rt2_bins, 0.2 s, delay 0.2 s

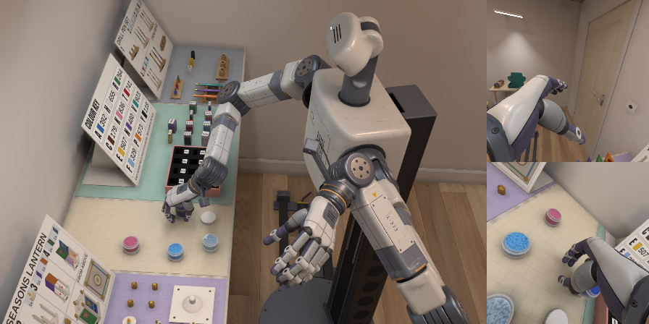R 495 -130 848, 0 1 -100, 98 -21 0, 26, tips 15 26 124, 24 67 125, 6 67 125, -10 41 66, -21 39 59. L 374 467 1402, 81 18 -56, -10 -90 -43, 96, tips 15 12 123, 21 -106 124, 4 -106 125, -13 -107 122, -28 -104 102. Base. Camera 574 1041 2192, -17 -71 -69, -98 20 3

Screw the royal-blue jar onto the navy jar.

0 128 128 133 128 128 128 124 128 116 128 128 141 128 128 140 128 128 128 128 128 128 128 128 128 128 128 128 128 0 128 128 128 128 128 128 128 128 128 128 128 128 128 128 128 128 128 128
